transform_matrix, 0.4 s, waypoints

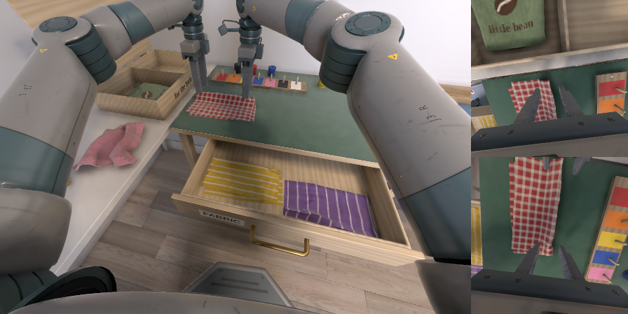R 758 42 853, 0 0 -100, 99 -12 0, 49. L 778 226 852, -1 0 -100, 99 -12 -1, 49. Base. Camera 134 11 1193, 64 8 -76, 12 -99 0
right matrix: 0.118 0.993 -0.004 0.758 0.993 -0.118 0.000 0.042 0.000 -0.004 -1.000 0.853; gripper: 0.049
left matrix: 0.119 0.993 -0.011 0.778 0.993 -0.119 -0.005 0.226 -0.006 -0.010 -1.000 0.852; gripper: 0.049
base: 0.000 0.000 0.000

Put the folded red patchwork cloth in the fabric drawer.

right matrix: 0.118 0.993 0.003 0.759 0.993 -0.118 -0.002 0.042 -0.001 0.003 -1.000 0.814
left matrix: 0.119 0.993 -0.003 0.778 0.993 -0.119 -0.003 0.225 -0.003 -0.002 -1.000 0.814
